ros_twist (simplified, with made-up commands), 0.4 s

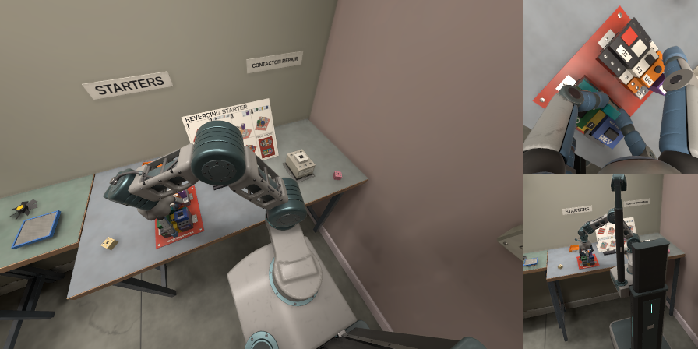R 444 329 89, 30 -4 -95, -2 -100 3, 17, tips 0 -17 156, 99 0 155, 0 19 157, -97 0 156. Base. Camera 8 131 698, 58 -25 -78, -40 -92 0

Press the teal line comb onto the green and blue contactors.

twist: {linear: {x: 0.001, y: 0.000, z: -0.013}, angular: {x: 0.00, y: -0.01, z: -0.01}}
gripper: {position: 0.002}
thumb: {thumb_x: 0.000, thumb_y: 0.003, thumb_z: -0.005}
index: {index_x: 0.000, index_y: 0.000, index_z: 0.000}
middle: {middle_x: 0.000, middle_y: 0.003, middle_z: 0.005}
ring: {ring_x: 0.000, ring_y: 0.000, ring_z: 0.000}
cmd_vel: {linear: {x: 0.000, y: 0.000}, angular: {z: 0.000}}
